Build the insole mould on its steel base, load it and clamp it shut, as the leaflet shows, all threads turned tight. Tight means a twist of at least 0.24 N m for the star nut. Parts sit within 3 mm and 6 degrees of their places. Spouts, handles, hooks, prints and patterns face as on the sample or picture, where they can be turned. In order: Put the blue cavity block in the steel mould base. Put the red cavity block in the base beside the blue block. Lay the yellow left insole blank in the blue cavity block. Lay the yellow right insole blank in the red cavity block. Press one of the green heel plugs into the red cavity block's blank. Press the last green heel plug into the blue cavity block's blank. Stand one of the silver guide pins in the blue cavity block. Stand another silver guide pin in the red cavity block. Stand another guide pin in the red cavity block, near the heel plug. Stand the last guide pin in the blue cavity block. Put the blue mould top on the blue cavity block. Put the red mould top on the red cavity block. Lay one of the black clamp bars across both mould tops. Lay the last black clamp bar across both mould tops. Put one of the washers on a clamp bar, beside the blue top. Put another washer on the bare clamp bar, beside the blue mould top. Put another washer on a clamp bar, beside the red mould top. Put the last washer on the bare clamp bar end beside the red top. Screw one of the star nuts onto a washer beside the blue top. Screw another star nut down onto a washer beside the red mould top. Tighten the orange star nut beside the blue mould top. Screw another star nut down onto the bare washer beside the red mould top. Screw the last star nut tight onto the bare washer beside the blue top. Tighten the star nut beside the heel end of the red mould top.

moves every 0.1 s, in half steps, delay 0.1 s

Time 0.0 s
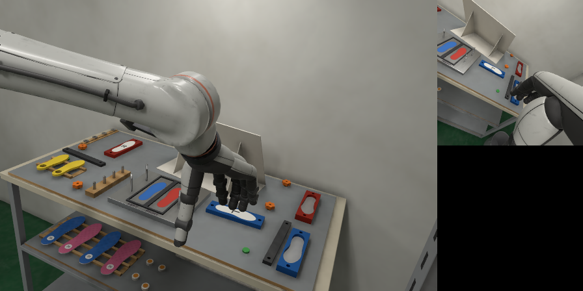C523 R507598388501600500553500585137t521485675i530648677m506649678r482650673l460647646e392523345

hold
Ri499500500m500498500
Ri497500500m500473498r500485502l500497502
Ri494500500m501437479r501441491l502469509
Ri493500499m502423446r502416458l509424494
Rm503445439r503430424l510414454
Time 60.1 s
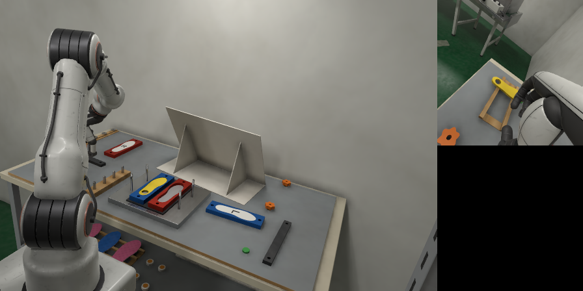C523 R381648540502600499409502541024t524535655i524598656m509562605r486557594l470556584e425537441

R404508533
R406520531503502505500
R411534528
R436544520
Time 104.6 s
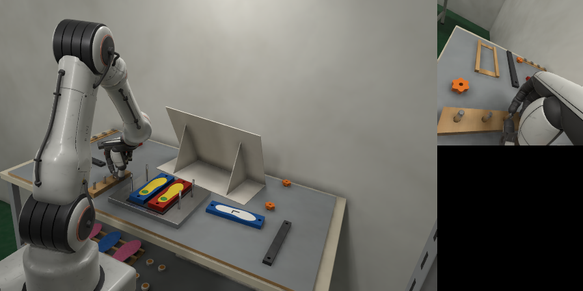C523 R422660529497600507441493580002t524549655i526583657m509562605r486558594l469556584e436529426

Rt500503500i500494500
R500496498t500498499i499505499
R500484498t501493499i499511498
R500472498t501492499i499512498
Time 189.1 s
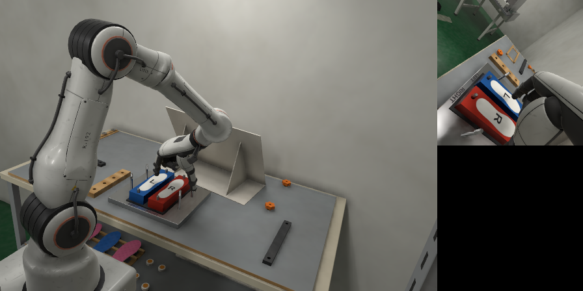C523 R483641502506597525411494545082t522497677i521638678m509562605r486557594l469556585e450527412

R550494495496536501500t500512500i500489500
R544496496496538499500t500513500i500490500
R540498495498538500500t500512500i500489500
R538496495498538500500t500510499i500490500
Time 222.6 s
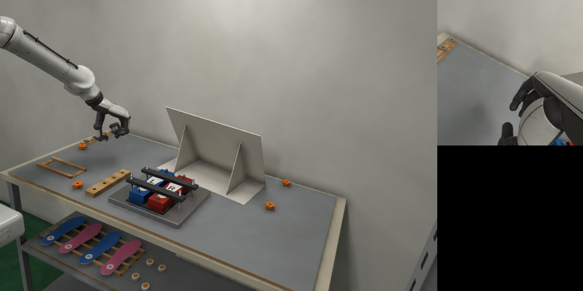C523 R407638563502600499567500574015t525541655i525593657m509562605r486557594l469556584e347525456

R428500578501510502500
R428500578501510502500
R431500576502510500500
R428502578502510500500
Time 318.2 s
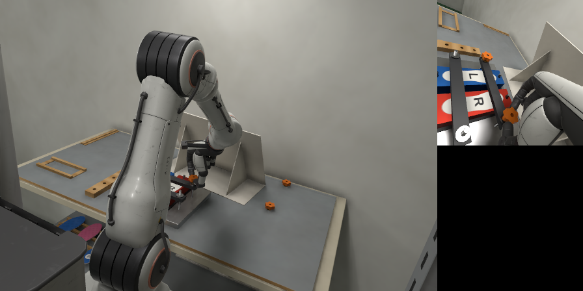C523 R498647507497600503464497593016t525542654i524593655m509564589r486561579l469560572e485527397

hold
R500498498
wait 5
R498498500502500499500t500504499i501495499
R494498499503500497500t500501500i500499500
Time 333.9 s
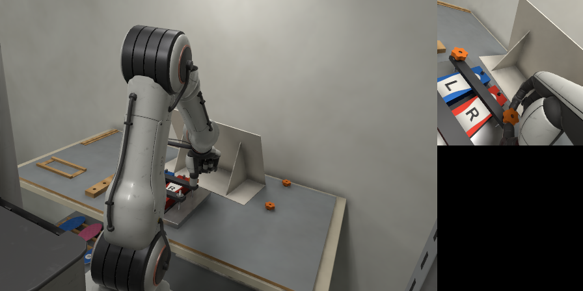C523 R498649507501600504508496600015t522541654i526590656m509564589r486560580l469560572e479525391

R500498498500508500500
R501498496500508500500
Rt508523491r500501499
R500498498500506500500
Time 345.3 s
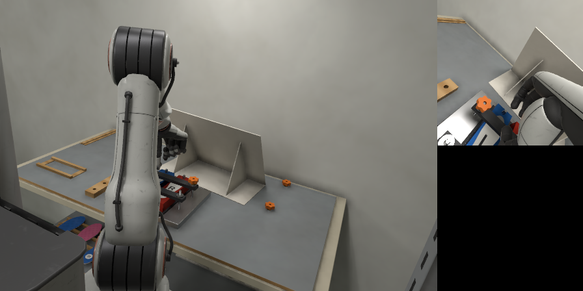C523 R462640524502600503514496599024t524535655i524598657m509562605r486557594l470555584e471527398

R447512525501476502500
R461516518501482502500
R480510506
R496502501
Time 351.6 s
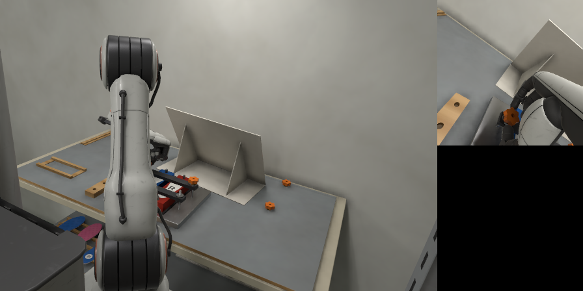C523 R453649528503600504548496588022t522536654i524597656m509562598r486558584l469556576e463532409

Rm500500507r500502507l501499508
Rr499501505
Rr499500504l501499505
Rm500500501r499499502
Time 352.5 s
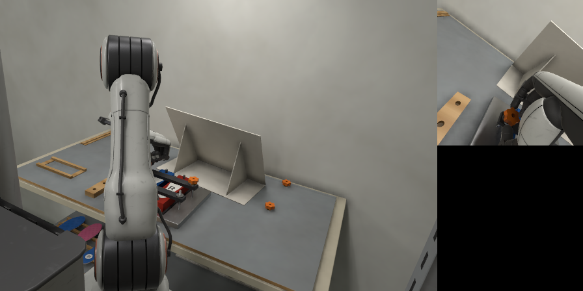C523 R454648528503600504541496591022t523536654i524597656m509562605r486558593l469555584e465531407

R500498498500466502500
R500498498500464500500
R500496498502466500500
R502496499501470502500
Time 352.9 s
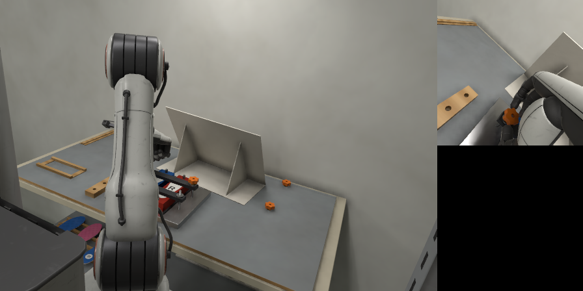C523 R453648528502600504512496599022t523536654i524597656m509562605r486557594l469555584e468530406

R502498499500472502500
R502498500500474502500
R502498499500476502500
R502498499502480500500
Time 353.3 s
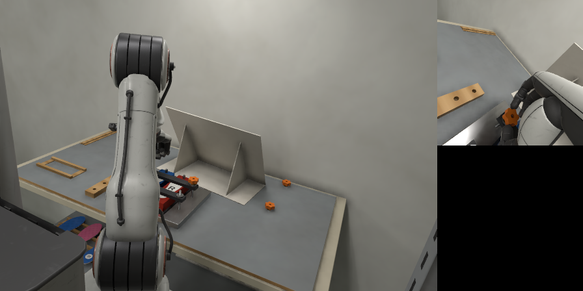C523 R453648528501600503494497600022t523536654i524597656m509562605r486557594l469555584e470531406

R502498499502488500500
hold
R500496498500498502500
hold
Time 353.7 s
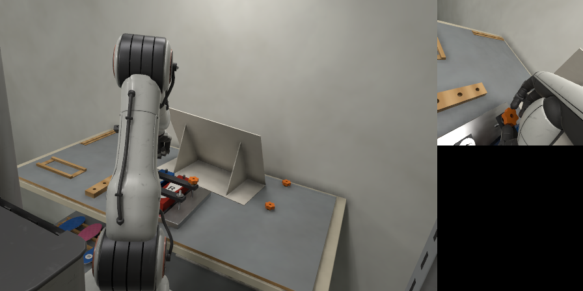C523 R454648528501600504486496599022t523536654i524597656m509562605r486557594l469555584e471531407

hold
Rt501502500i500498500
R501500496t501508500i501492500
Rt500502500i500499500
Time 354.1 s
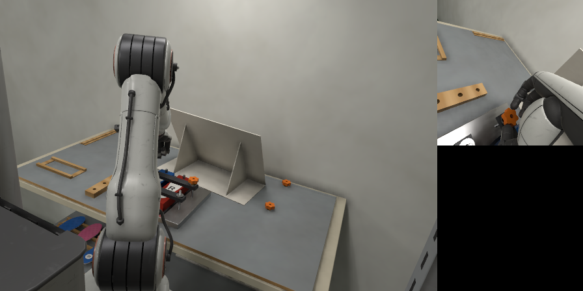C523 R453648528500600504486496599019t524538654i524594656m509562605r486557594l469555584e471531407

Rt501507498i501494497m500500498r500501497l501501498
R500498498t501514495i502488494m500499495r500500496l501501496
Rt502521492i503481491r500500496
Rm500500495r500500496l501501496
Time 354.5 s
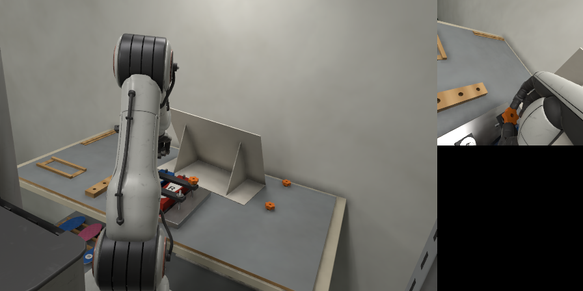C523 R453648528500600504486496599013t524542653i525591655m509561600r486557590l470556580e471531407

Rt503521492i504481492m500500495r500500496l501501497
Rr500501496l501501497
Rm500500496r500501496l500501497
Rt502521491m500500496r500501496l500501497
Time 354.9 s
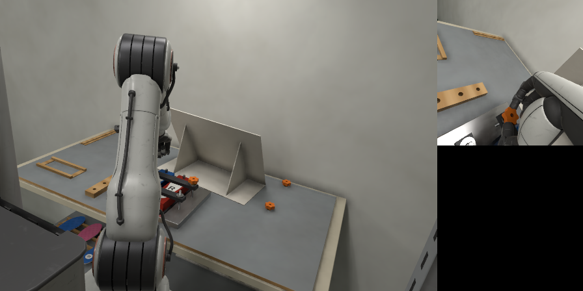C523 R454648528500600504486496599013t525542654i526591655m509561596r486558586l470558577e471531406

R499498498500506500500
R499498498500514500500m500501496r500501496l500501497
R499498498500518500500
R499498498500518498500
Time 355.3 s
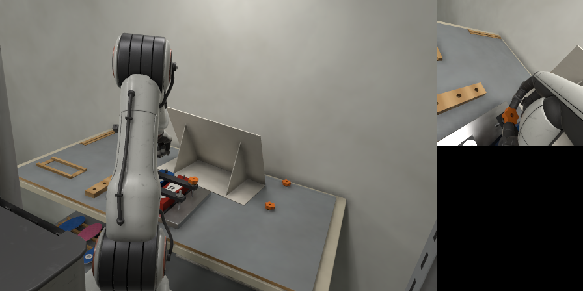C523 R454648528500600504496496600013t522543654i526592655m509562590r486559581l469559573e470530406

R499498498500518498500i502480491m500502498r499502498
R498498500500520500500
R500498498500520500500
R500498498500518500500t508521491r500501499
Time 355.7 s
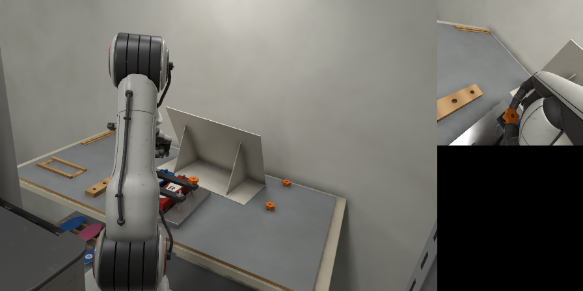C523 R453648528501600504508496600014t519542653i526591655m509564589r486560580l469559573e469530406

R500498498500516500500
R502498499500512498500
R500498498500508498500
R500498498500508500500
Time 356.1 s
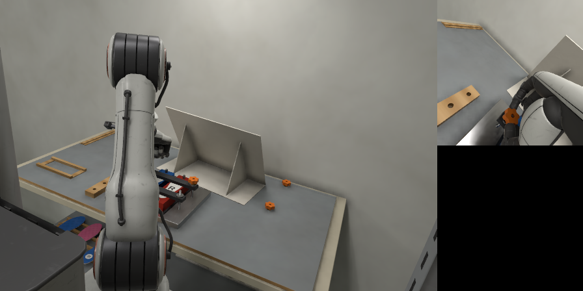C523 R453648528501600504515496599014t519542653i526591655m509564589r486561579l469559573e468530406

R502498499500500500500
hold
Rt509521491i502481491
R500498498
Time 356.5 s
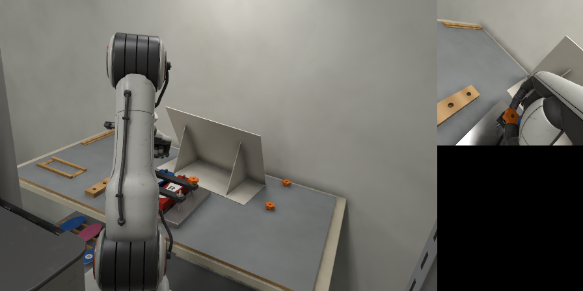C523 R453648528501600504514496599014t520542653i525591655m509564589r486561579l469559573e468530406

hold
Rt508520492i503483493
Rt504509497i501492497
Rt500499500i500499500
Rt500499500i500501500
Rt500499500i500501500
Rt501499500i500502500
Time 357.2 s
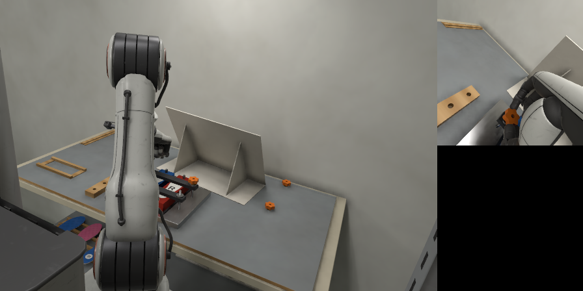C523 R453648528501600504515496599018t520540654i525593656m509564589r486561579l469559573e468530406

Rt500496501i499503500
Rt502494501i499505500m500498507r500500504l500499502
Rt503495500i499505500m500499508r500498505l501497508
Rt503498500i500503500m500499508r500497510l500498505
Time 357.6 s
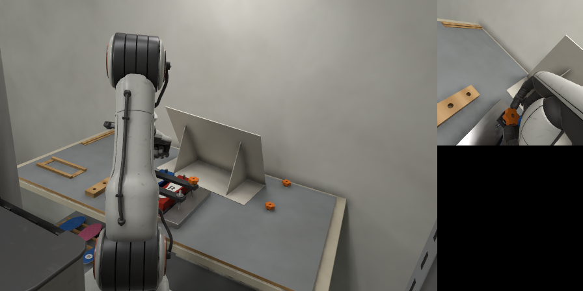C523 R453648528501600504515496599024t521535655i524597656m509562593r486560581l469558574e468531406

Rm500500509r500499506l500499503
Rm500500508r500500505l501498504
Rm500500506r500500503
R500488498r500500503l501499504
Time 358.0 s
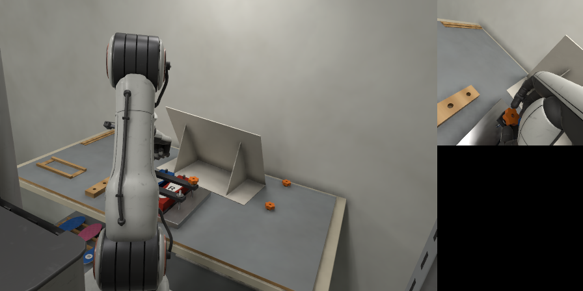C523 R453648528501600504515496599025t523534655i524599656m509562604r486558590l470555582e468531406

R503474497i500500501r500500503
R507464489r500499502l500501502
R513466478
R529472455500498500500r500499501
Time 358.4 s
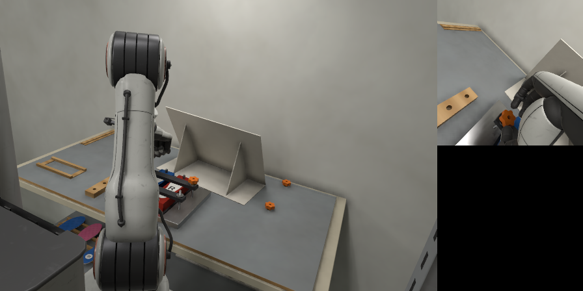C523 R454643527501600504515496599025t523534655i524599657m509562605r486558593l470555584e469529401

R546480429500496500500
R556488410500494500500
R559494407500492500500
R559498407498492501500
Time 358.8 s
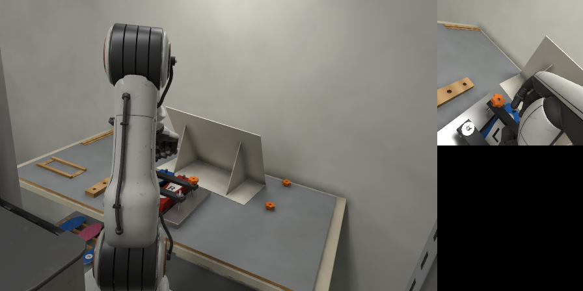C523 R464640511501600505512495599025t523534655i524599657m509562605r486557594l469555584e473524384

R558498409498492501500
R556498419498492500500
R556500429498492500500
R556500435496494499500
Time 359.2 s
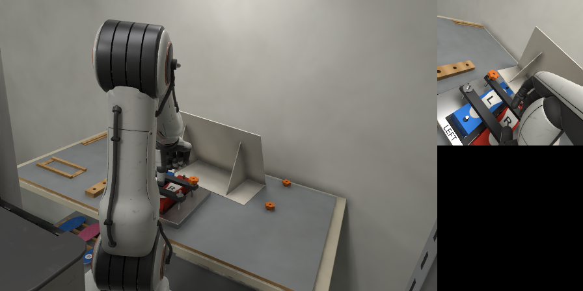C523 R475640493501600506506494600025t523534655i524599657m509562605r486557594l469555584e474523367

R559500442496494499500
R560500446496494499500
R562502453498494500500
R574502458498492500500
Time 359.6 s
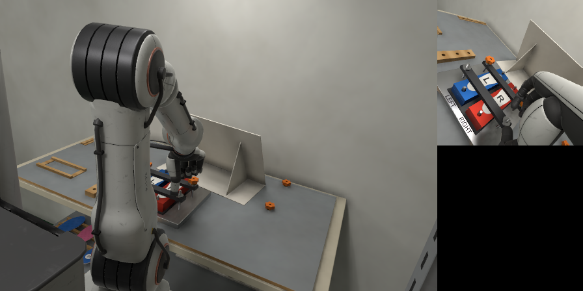C523 R487639480500600505501495600025t523534655i524599657m509562605r486557594l469555584e471524358

R585500462498492500500
R595500473498492500500
R607502484498492500500
R610502503496492499500
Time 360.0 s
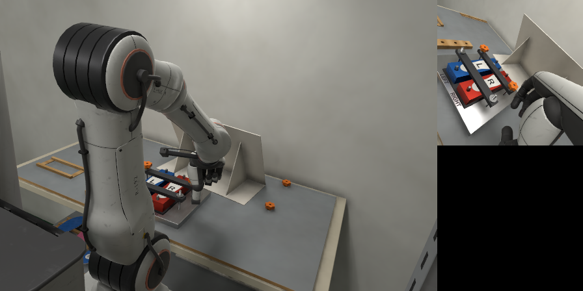C523 R508639473500600505494495600025t523534655i524599657m509562605r486557594l469555584e469523362

R611502518496492499500
R607502533498492500500
R601502544500492498500
R596500553500492498500
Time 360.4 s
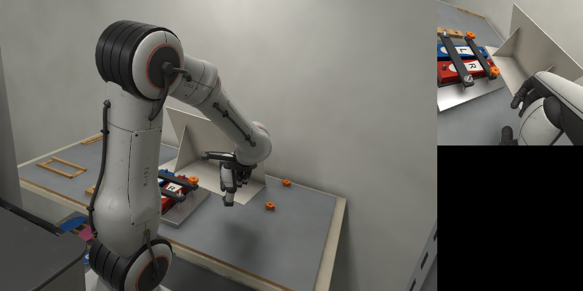C523 R528640478499600504488496599025t523534655i524599657m509562605r486557594l469555584e482524379

R591500558500492498500
R590502564500492498500
R587506566500492498500
R581516564500492498500
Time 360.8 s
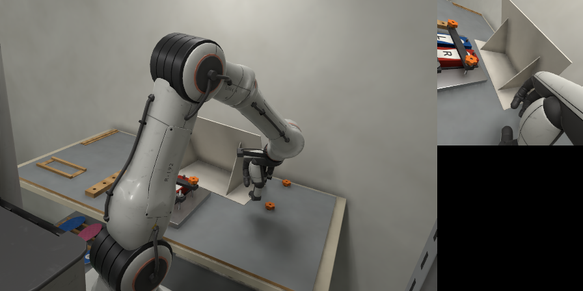C523 R551641492499600503481497598025t523534655i524599657m509562605r486557594l469555584e499530395

R578528563503492497500
R571548556503492497500
R557568544502494499500
R534572529
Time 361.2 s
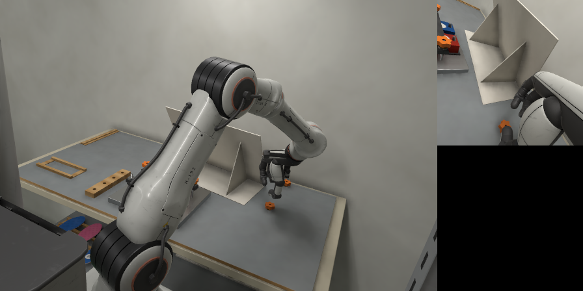C523 R565649503499600502475497597025t523534655i524599657m509562605r486557594l469555584e514542409

R514564511
R501538502
R496514499
hold
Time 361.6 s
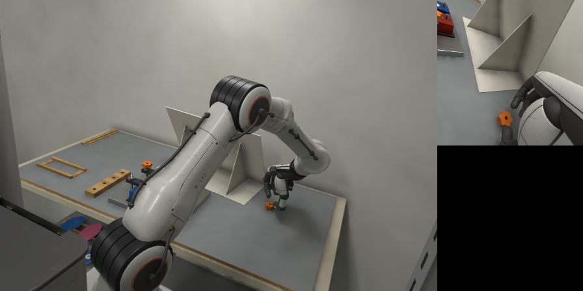C523 R569660506499600503474497597025t523534655i524599657m509562605r486557594l469555584e518546412

hold
hold
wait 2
R498498500
hold
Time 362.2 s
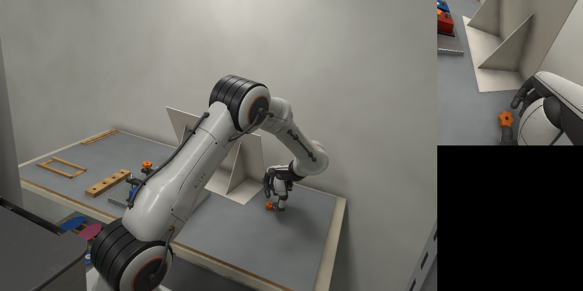C523 R569660506499600504475496597025t523534655i524599657m509562605r486557594l469555584e517546412

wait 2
R500500500500498500500
R499504504
R499508504
R498508501
